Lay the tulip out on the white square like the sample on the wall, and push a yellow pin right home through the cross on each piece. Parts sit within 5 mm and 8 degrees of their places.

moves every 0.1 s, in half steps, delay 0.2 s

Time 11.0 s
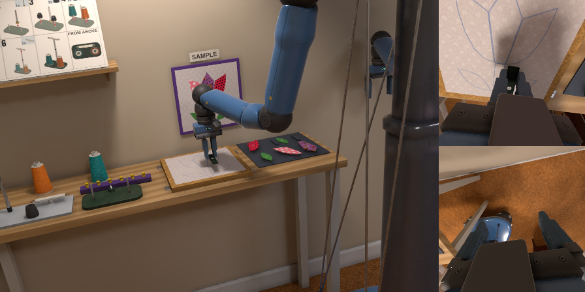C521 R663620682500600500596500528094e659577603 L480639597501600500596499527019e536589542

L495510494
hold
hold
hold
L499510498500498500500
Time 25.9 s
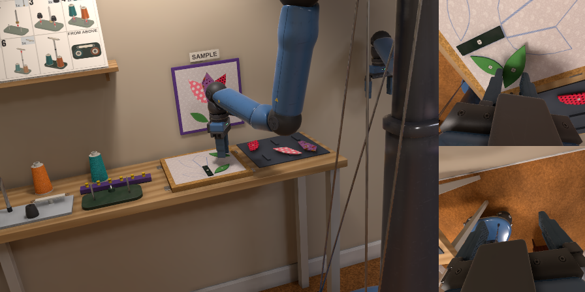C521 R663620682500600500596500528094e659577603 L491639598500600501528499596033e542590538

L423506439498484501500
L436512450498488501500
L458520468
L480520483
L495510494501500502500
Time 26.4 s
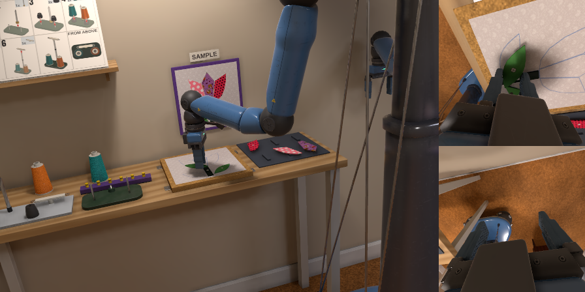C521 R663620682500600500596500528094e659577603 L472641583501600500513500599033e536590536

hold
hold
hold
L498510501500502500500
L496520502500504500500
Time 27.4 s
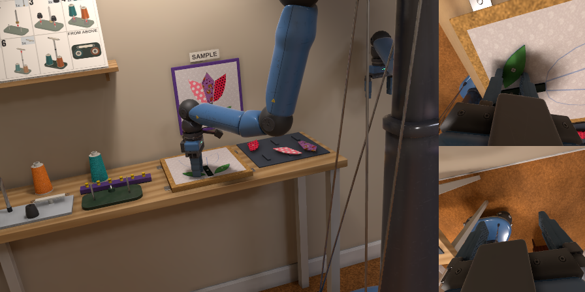C521 R663620682500600500596500528094e659577603 L470647582500600500514500599033e535590536

hold
L500502500500500500510
L500502500500500500508
hold
hold
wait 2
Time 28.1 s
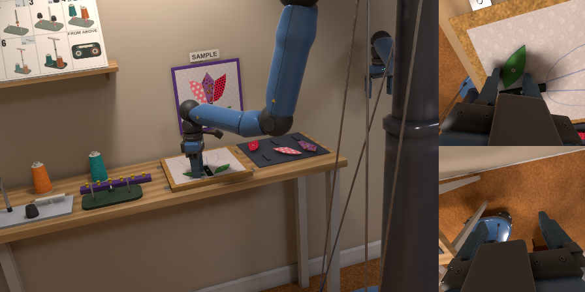C521 R663620682500600500596500528094e659577603 L470648582500600500514500599043e536590536

L500488500
L503470501
L520454508500506500500
L548446518500514500500
L573456527500522500500
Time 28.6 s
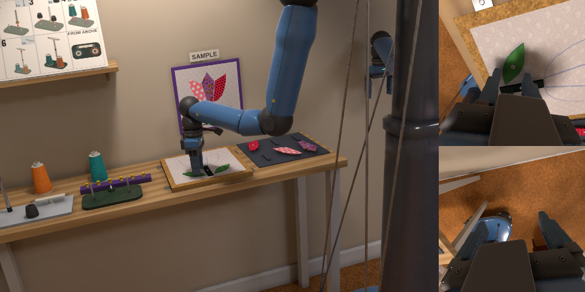C521 R663620682500600500596500528094e659577603 L470643582500600500515500599041e536590536

R502500499 L587478533499530498500
L595494536499536498500
L596500538500538500500
L596500538502536499500
L596500538501536497500
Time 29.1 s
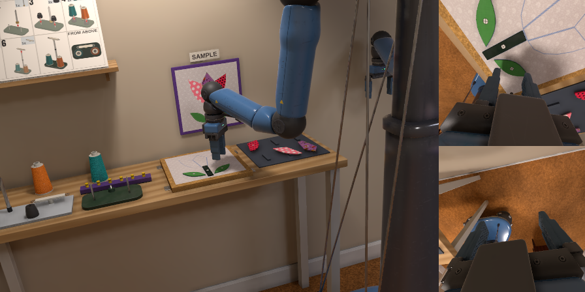C521 R663620682500600500596500528094e659577603 L492636590500600500540500592041e544591533

L596500538499536498500
L596500538500536500500
L596500538502538499500
L596502538501538497500
L596500538499536498500
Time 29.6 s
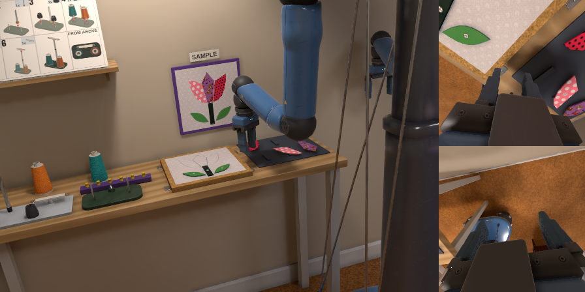C521 R663620682500600500596500528094e659577603 L518636601499600500569500573041e551592529

L597500539500536500500
L597500539502536499500
L596500538501536497500
L595500539499538498500
L597500539499538498500
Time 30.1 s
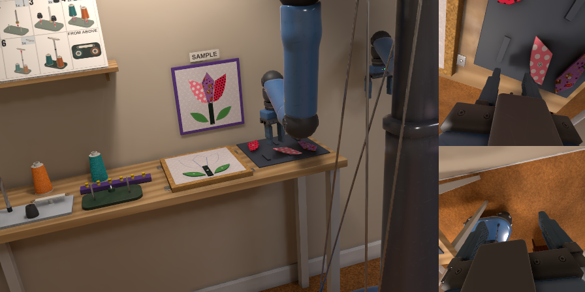C521 R663620682500600500596500528094e659577603 L545636611499600500589500545041e552592532

L597500539502534499500
L595502539502530499500
L580508533499522498500
L558516524499512498500
L532516513
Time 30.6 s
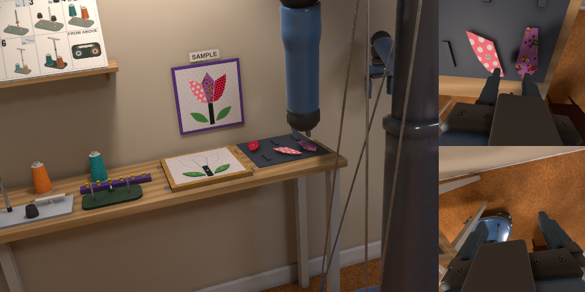C521 R663620682500600500596500528094e659577603 L572636622500600500599500514041e557590545

L512508505
hold
hold
hold
L500498500500500500521
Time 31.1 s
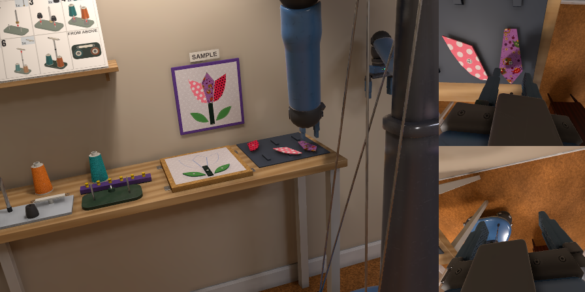C521 R663620682500600500596500528094e659577603 L577639624500600500599500512041e559589547

hold
hold
hold
hold
hold
L500506500
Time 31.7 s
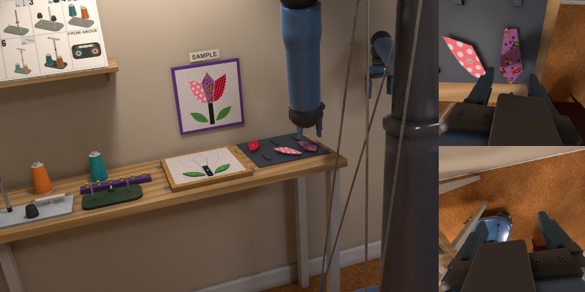C521 R663620682500600500596500528094e659577603 L576639624500600500599500512062e559589547

L499516498
L499528498
L499538498
L499538498
L501530497
L502518499
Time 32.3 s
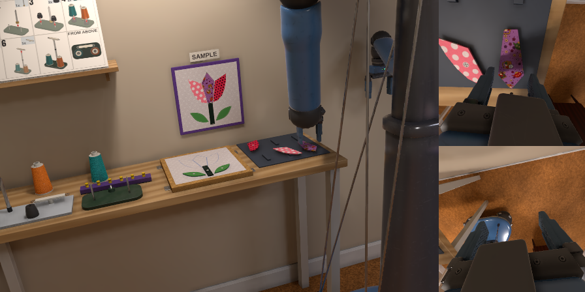C521 R663620682500600500596500528094e659577603 L576644624500600500599500512062e559589546

hold
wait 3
L500500500500500500495
hold
hold
hold
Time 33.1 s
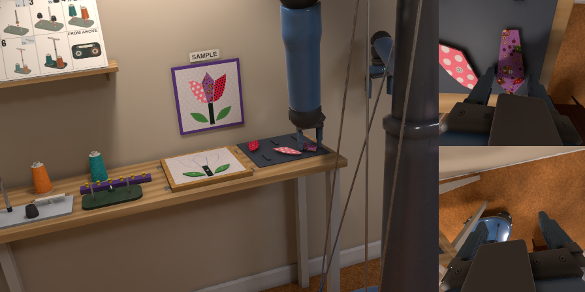C521 R663620682500600500596500528094e659577603 L577649623500600500599500512062e558589546

L499498498502500499495
hold
L500500500500500500495
hold
L500496500
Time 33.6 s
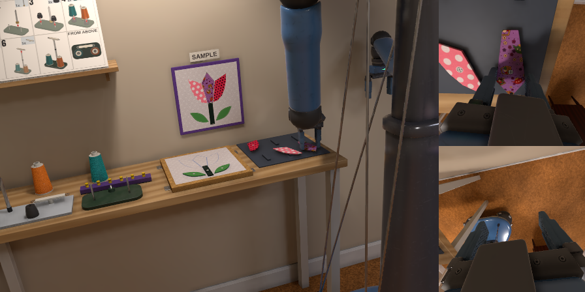C521 R663620682500600500596500528094e659577603 L576649623501600501599499512053e558590545

L496480500
L487462498500494500500
L460452496500474500505
L427454495500452500500
L407474495500428500500
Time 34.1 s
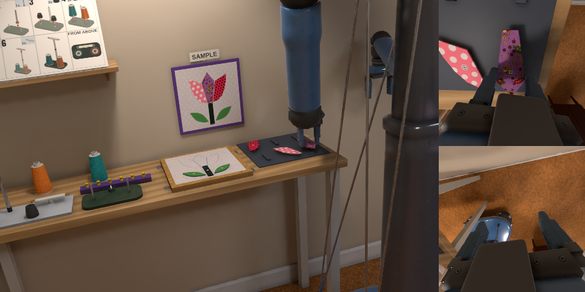C521 R663620682500600500596500528094e659577603 L575645623500600500599499514052e558590545

L397492493498410501500
L393500495498404501500
L393500495500404500500
L393500495501404502500
L393500495499404503500
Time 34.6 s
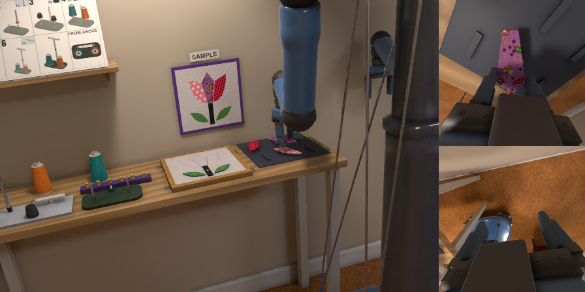C521 R663620682500600500596500528094e659577603 L551638622501600500567499574052e553590543

L393500495498404501500
L393500493500404500500
L393500493501404502500
L393498495499404503500
L395498494498404501500
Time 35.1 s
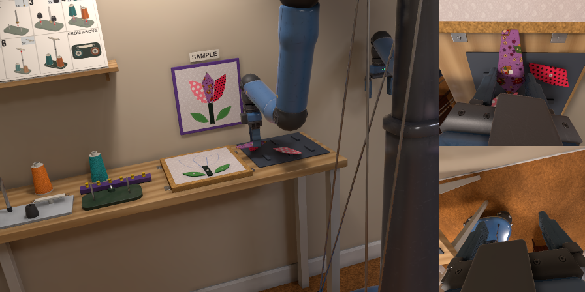C521 R663620682500600500596500528094e659577603 L521639620501600500481500598052e546589545

L393500495500404500500
L393500495501404502500
L395500494501406502500
L395502494500414500500
L402506495500428500500
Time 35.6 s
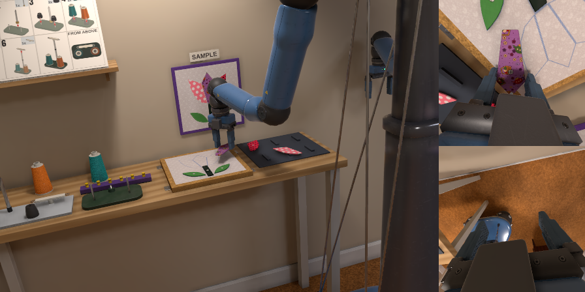C521 R663620682500600500596500528094e659577603 L492639619501600500410501545052e535586552

L428514497499456503500
L458522497499480503500
L483514498
hold
hold
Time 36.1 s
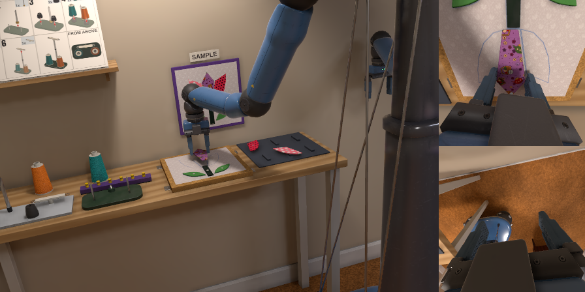C521 R663620682500600500596500528094e659577603 L470642617500600500400500491052e523580558

L500500500
hold
L500502500
L501512502
L501522502500502500500
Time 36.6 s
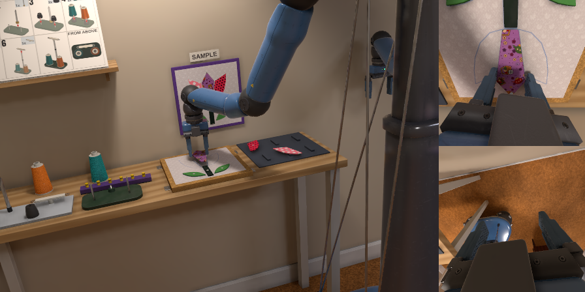C521 R663620682500600500596500528094e659577603 L469643617500600500400500491052e522580558

L501520502
L500516500
L500510500
hold
hold
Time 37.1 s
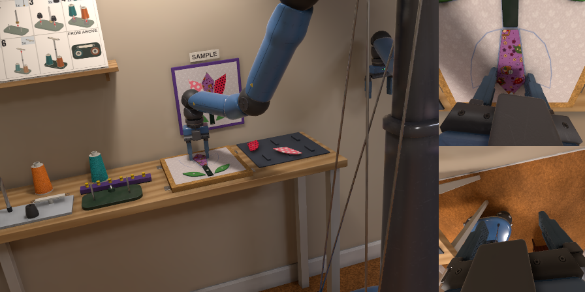C521 R663620682500600500596500528094e659577603 L469647618500600500400500492052e522579558

hold
L500500500500500500512
hold
hold
hold
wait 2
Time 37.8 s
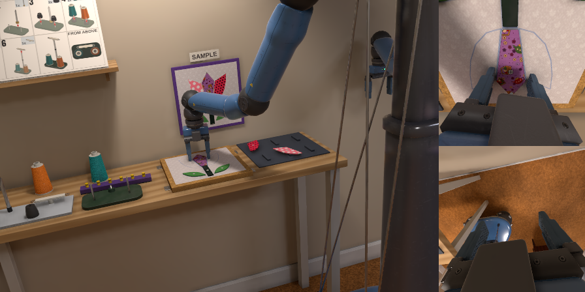C521 R663620682500600500596500528094e659577603 L469648618500600500400500492064e522579559

L502490499500502500500
L503470501500504500500
L513454507500526500500
L528450515500564500500
L538460521500590500500
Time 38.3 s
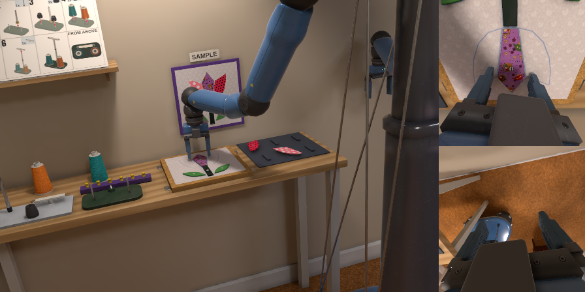C521 R663620682500600500596500528094e659577603 L470643618500600500400500496064e522579558

L544478524500598500500
L547490525500598500500
L548498527500600500500
L546500528500600500500
L547500525500600500500
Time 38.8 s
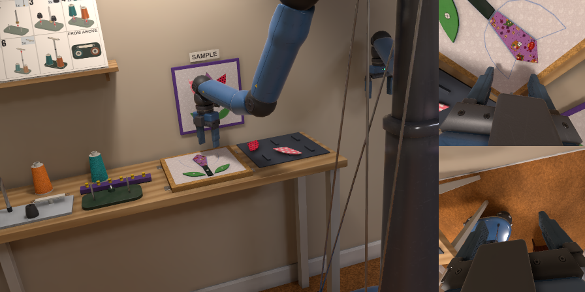C521 R663620682500600500596500528094e659577603 L481636624500600500431500573064e527581559

L547498525499600498500
L548498527499600498500
L548498527502600499500
L547500525502600499500
L547500525500600500500
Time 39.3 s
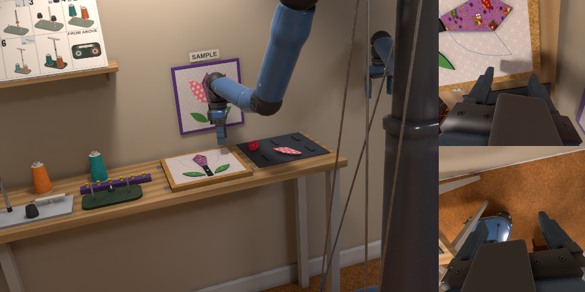C521 R663620682500600500596500528094e659577603 L494636632500600500520500598064e532581561

L548500527500600500500
L548498527500600500500
L548498527500600500500
L547500525500600500500
L547500525500602500500
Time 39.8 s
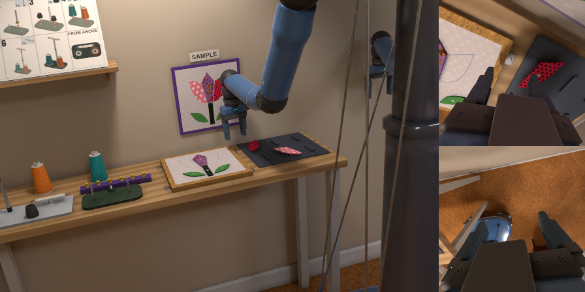C521 R663620682500600500596500528094e659577603 L507636639500600500591500540064e536581564

L548500527502600499500
L548500527502598499500
L546506523500580500500
L541516522500552500500
L526516516500526500500
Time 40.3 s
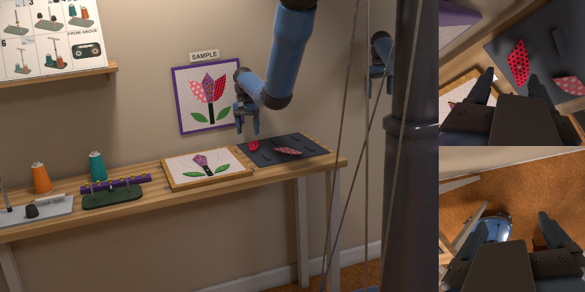C521 R663620682500600500596500528094e659577603 L520636646500600500587500450064e541579568

L512508505500510500500
hold
hold
hold
hold
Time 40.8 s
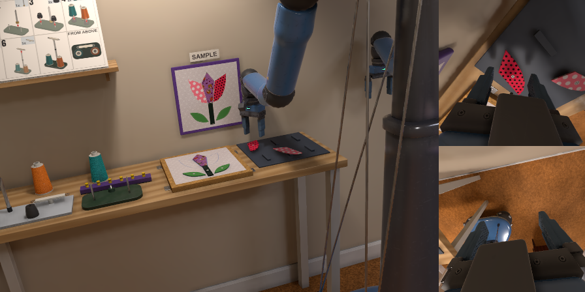C521 R663620682500600500596500528094e659577603 L525639649500600500576500435064e543578571

L500510500
L500522500
L500532500
L500538500
L502532499
L502522499
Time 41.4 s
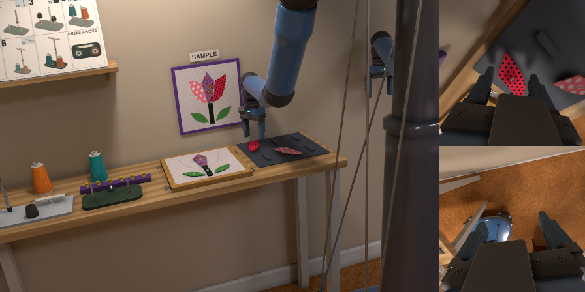C521 R663620682500600500596500528094e659577603 L525643649500600500577500436064e543578571

L500512500
hold
hold
hold
L501500497500500500495
hold
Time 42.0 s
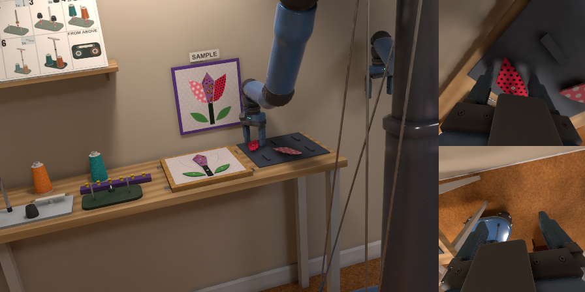C521 R663620682500600500596500528094e659577603 L525649649500600500577500436064e542578572

hold
L500498500500500500495
hold
L500498500500500500495
L500500500
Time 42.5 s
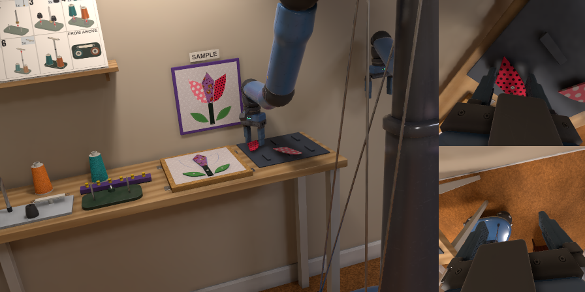C521 R663620682500600500596500528094e659577603 L525649649500600500577500436055e543578572

L500500500500500500495
L499488498
L495470496
L476456485
L451452467
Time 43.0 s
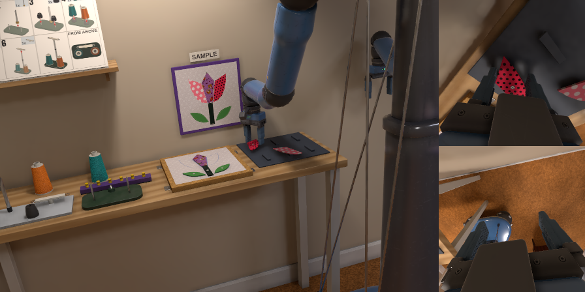C521 R663620682500600500596500528094e659577603 L525647649500600500577500436054e543578571

L428464449
L415484441500500500500
L410496436
L410500436
L411504438
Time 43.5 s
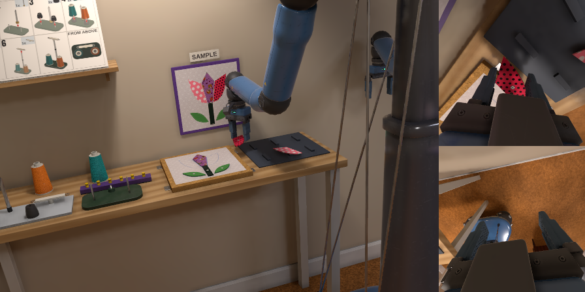C521 R663620682500600500596500528094e659577603 L508638637501600501577500436054e538582564

L412504440
L427512450
L451522467
L475520482
L492510493
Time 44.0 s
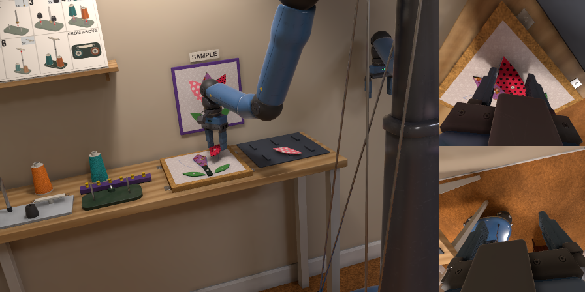C521 R663620682500600500596500528094e659577603 L486641622501600500577500436054e532583556

hold
hold
hold
L500510500
L500522500
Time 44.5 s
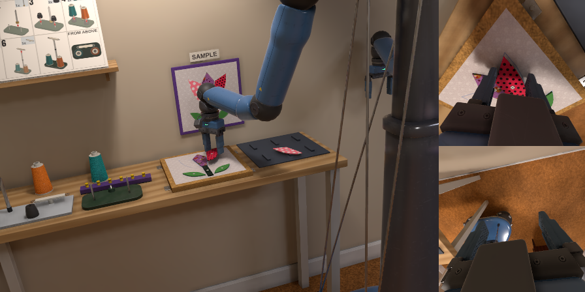C521 R663620682500600500596500528094e659577603 L484643620500600500577500436054e531583555

L500522500
L500516500
L500508500
hold
hold
